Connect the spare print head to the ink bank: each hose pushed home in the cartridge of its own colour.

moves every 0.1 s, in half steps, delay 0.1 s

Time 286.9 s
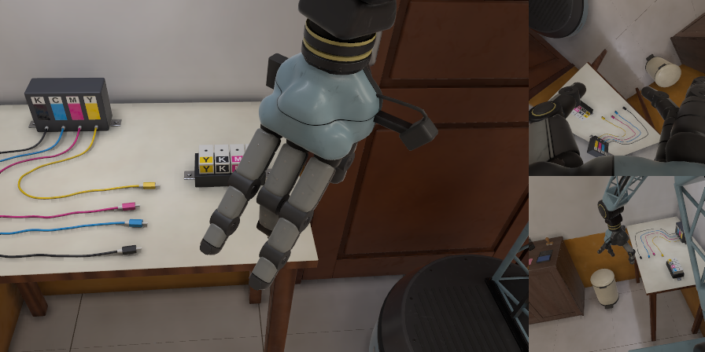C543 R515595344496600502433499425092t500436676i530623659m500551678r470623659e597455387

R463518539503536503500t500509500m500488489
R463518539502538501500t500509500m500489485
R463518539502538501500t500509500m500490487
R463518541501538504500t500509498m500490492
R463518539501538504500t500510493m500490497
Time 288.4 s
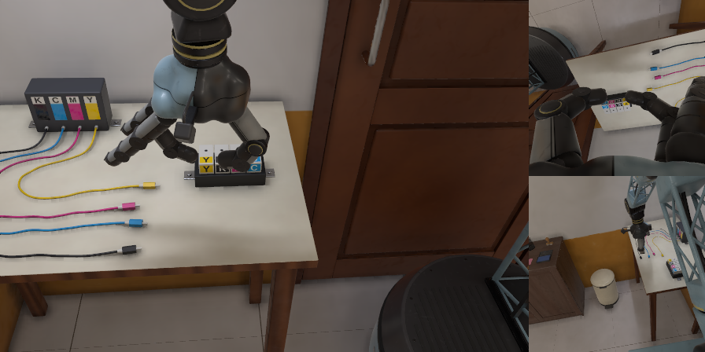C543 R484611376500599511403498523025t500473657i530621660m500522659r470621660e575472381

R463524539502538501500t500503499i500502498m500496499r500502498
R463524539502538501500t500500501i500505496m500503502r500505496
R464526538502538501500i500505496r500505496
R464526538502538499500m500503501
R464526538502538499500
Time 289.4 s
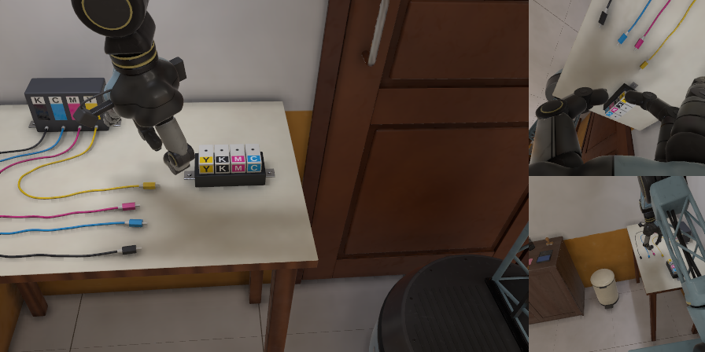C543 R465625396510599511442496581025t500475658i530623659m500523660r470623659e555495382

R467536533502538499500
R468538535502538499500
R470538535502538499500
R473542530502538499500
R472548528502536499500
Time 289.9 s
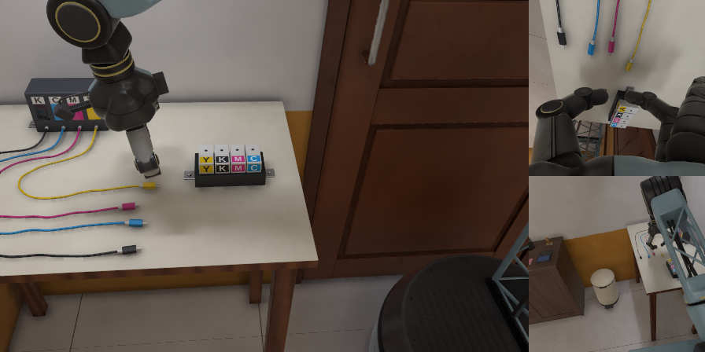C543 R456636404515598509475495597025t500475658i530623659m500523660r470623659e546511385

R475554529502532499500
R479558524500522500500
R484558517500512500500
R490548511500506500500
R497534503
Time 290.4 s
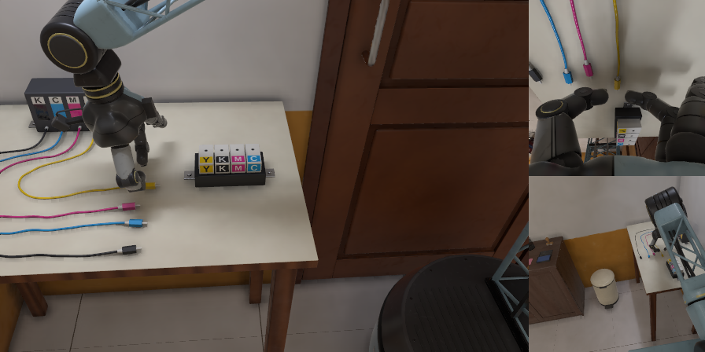C543 R451650410518598507493495600025t500475658i530623659m500523660r470623659e539527390

R500516500
hold
hold
hold
hold
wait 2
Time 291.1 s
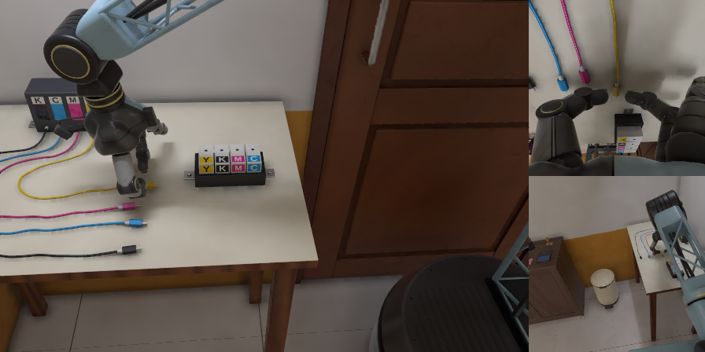C543 R451652410517598506493495600025t500475658i530623659m500523660r470623659e539528390

R504510501
R507520502
R505524503500498500500
R501520502
R500510500
hold
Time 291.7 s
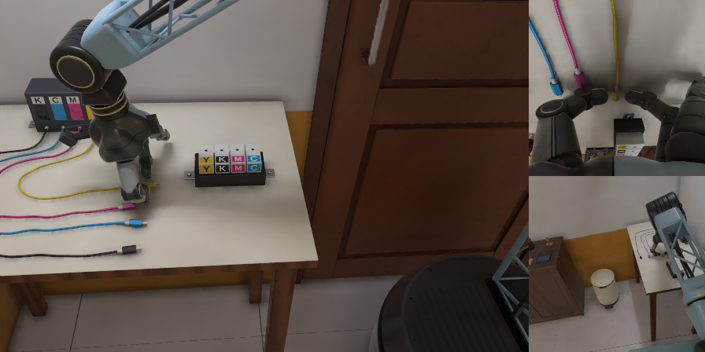C543 R452657410517598507492495600025t500475658i530623659m500523660r470623659e538530390

R500500500t500502500i500502498m500498500r500502498
Rt500505500m500495500
Rt500505500m500495500
Rt500504500m500495500
Rt500503500m500495500
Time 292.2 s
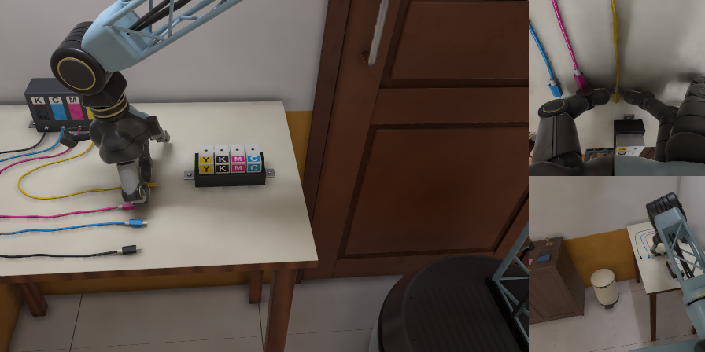C543 R452657410517598506492495600017t500479658i530622659m500519660r470622659e538530390

Rt500503500m500495500
Rt500503500m500495500
Rt500504500m500495500
Rt500504500m500495500
Rt500500499m500499499
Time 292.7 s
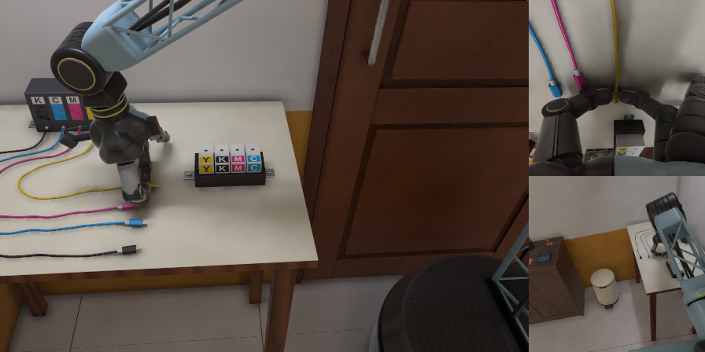C543 R452657410517598507492495600007t500482658i530622659m500512661r470622659e538530390

Rt500506496i500501499m500489493r500501499
Rt500513491i500497502m500479485r500497502
Rt500518488i500493505m500472479r500493505
Ri500492506r500492506
Rt500519488i500495504m500471479r500495504
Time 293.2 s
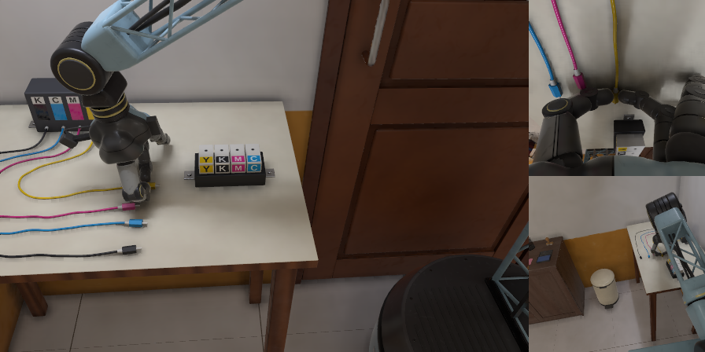C543 R452657410517598507492495600006t500482658i530614666m500512660r470613667e538530390

Ri500496503r500498501
Rt500520487
hold
Ri500496503m500471479r500502498
R500498500498500501500
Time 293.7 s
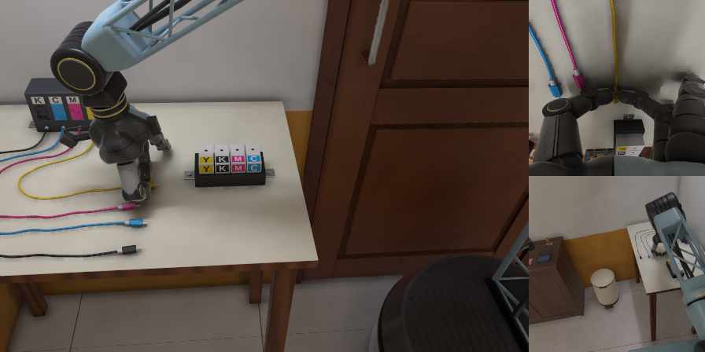C543 R452657410517598507492494599006t500483659i530612668m500512660r470604673e538530389

R502484499497502505500
R501466498496506509500
R504458499497512519500
R504458501499516529500
R506460500500518533500
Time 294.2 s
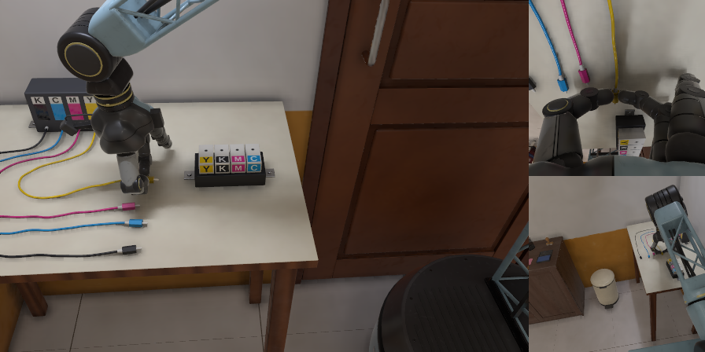C543 R452651410506600505499495600005t500483659i530607671m500512660r470602674e543515388

R506462498501518535500
R506464498501518535500
R506462498503516536500
R506462500505514536500
R508464500505512536500
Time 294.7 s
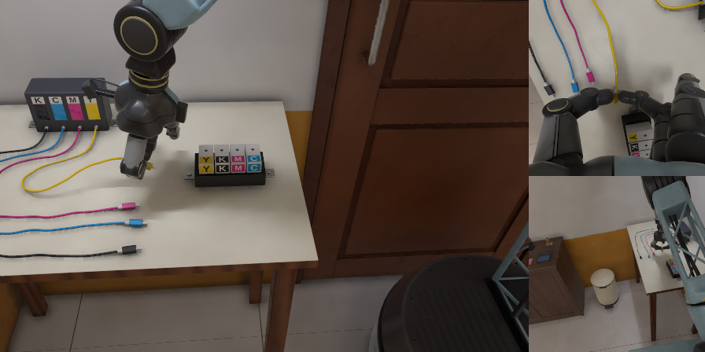C543 R453640410475596507516497599005t500483659i530607671m500512660r470602674e555495384

R511464501506510538500
R516464504506508540500
R520466507508504539500
R525470510508500537500
R528476513508498537500
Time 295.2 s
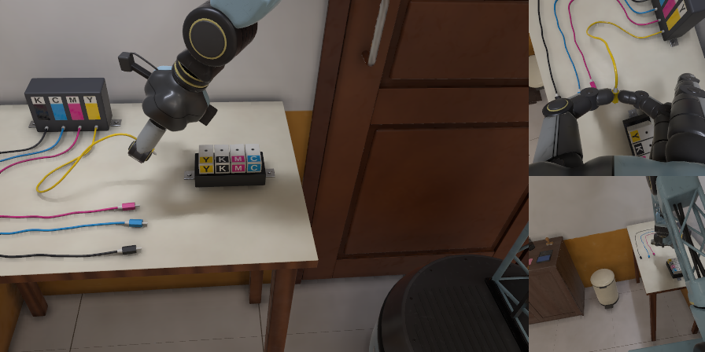C543 R456631412444581515524498597005t500483659i530607671m500512660r470602674e564481389

R531482517506496540500e507482568
R535488516506492540500e499496566
R535494514506488538500e489510563
R534498518504486538500e478524557
R534504518502484539500e470536553
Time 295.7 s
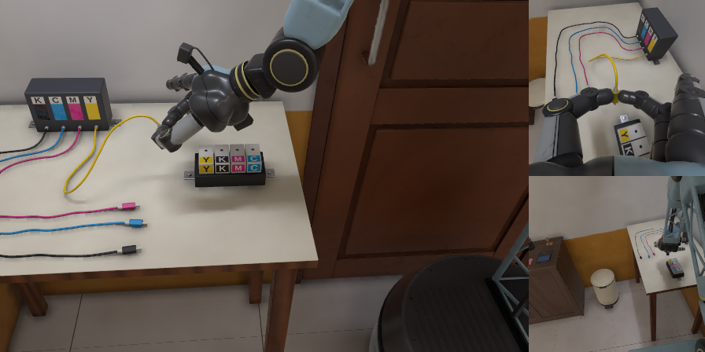C543 R465626416419556515518499598005t500483659i530607671m500511660r470602674e564481405

R534506518501484537500e464548553
R534508518501482537500e458558552
R532510521499480537500e454568553
R530512521497480536500
R532514521496480534500
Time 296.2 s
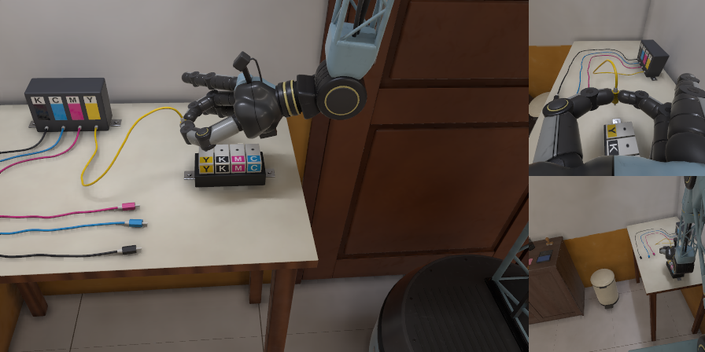C543 R474627420404527502502500600005t500483659i530607671m500511660r470602674e554495418

R534518520497482530500
R527528518497488519500
R520536511
R510538508499498504500
R503534503
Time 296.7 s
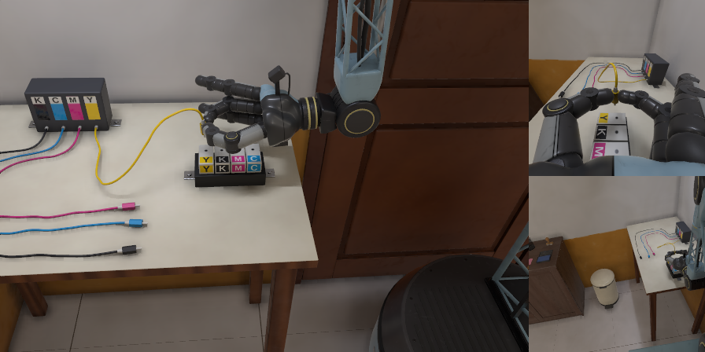C543 R481632424401510491491501600005t500483659i530607671m500511660r470602674e547511427

R499522502
hold
hold
hold
hold
hold
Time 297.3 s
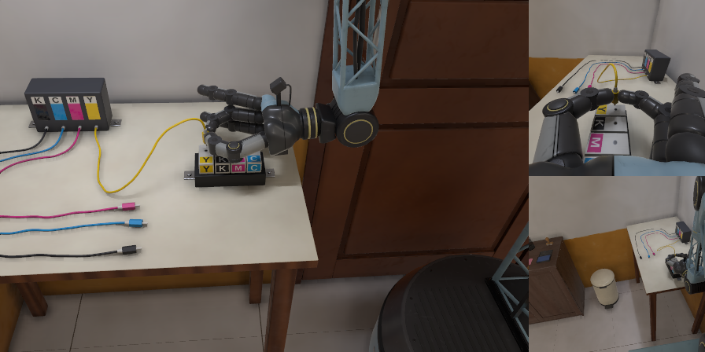C543 R481636424401510491491501600005t500483659i530607671m500511660r470602674e545514427

hold
R500504500503500503500
R501508502504500509500
R499510502503500510500
R499510502
R500510500501500502500t500520485m500471480r500506496
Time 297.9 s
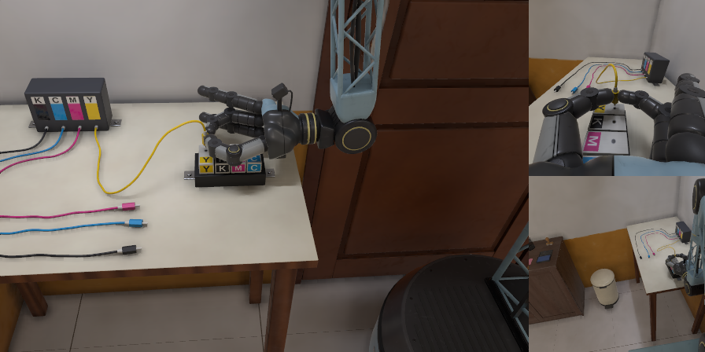C543 R481638425401505491491499600005t500483659i530607671m500511660r470602674e543519428

R500512500
R500510500
R502510499
R502510499e494508493
R500510500
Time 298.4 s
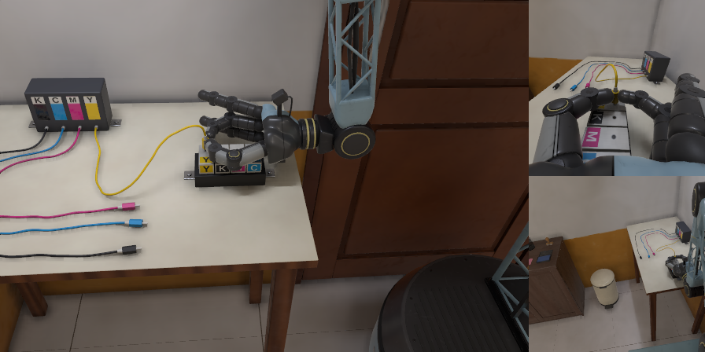C543 R481640424401504491491498600005t500483659i530607671m500511661r470603674e542522428

R500512500
R500512500
R500514500
R500514500
R500512500
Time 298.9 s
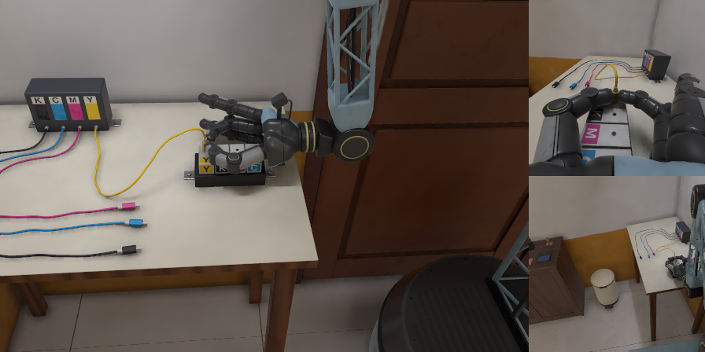C543 R481642424401504491491498600005t500483659i530607671m500511661r470603674e542524428

hold
Rt500519487m500471478
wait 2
R500510500t500510494m500484490r500503498
R500508500t500500499m500499500r500501500
R500506500t500499500m500501500
R500502500t500499500
Rt500499500m500501500
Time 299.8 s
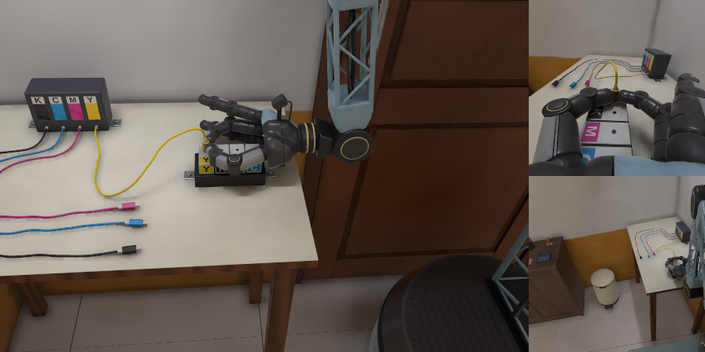C543 R481642424401505491491499600007t500482659i530607671m500512661r470603673e542524428

Rt500498500i500501499m500502500
Rt500495500i500504497m500506500r500505497
R502494499t500491500i500511492m500509499r500513491
R511476501i500510493m500510499r500511492
R519456501t500496499i500515488r500514489
R515442502499500498500i500509492m500503500
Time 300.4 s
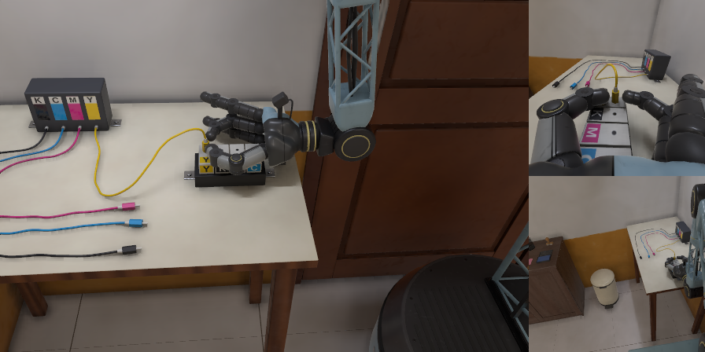C543 R482639425401505491491498600024t500474658i530614666m500522660r470612668e543519428

R506438500501500496500t500501500i500509492e529424484
R499440496500502485500i500508493r500507493e537406459
R494442493500502477500i500509492e550390454
R486448487501504471500i500505496r500505496e563384457
R474458480499504465500i500503497e571388457
